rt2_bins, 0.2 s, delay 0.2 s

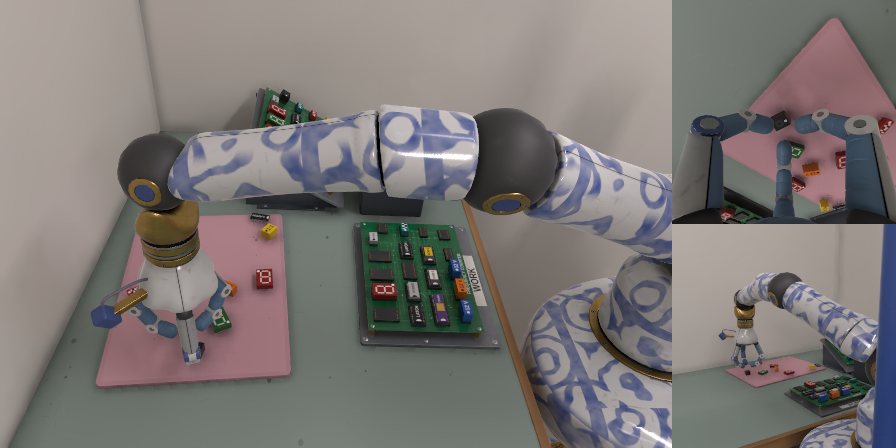R 684 39 38, 0 0 -100, 33 -94 0, 26, tips 0 -21 132, 18 11 132, -18 11 133. Base. Camera 534 484 594, -5 -78 -63, -100 1 6

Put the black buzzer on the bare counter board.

0 127 128 126 128 128 128 208 128 128 128 128 128 128 128 128 128 128 128 128
